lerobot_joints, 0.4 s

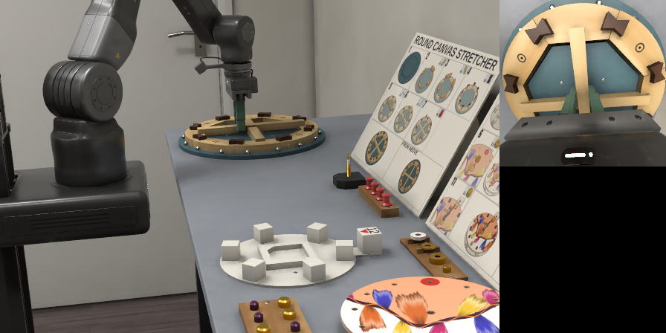R joints -47 39 99 0 43 46, 406 277 41, 0 0 -100, -1 100 0, 21. Torso joints 487. Base. Camera 161 -1666 488, 13 95 -27, 99 -15 -5
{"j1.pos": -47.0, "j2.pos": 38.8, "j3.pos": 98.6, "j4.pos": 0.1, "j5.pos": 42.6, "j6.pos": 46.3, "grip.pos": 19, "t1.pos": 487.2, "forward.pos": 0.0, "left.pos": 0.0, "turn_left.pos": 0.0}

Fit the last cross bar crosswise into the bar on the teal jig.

{"j1.pos": -47.1, "j2.pos": 39.6, "j3.pos": 98.6, "j4.pos": 0.1, "j5.pos": 41.8, "j6.pos": 46.3, "grip.pos": 0, "t1.pos": 487.2, "forward.pos": -0.1, "left.pos": 0.0, "turn_left.pos": 0.0}
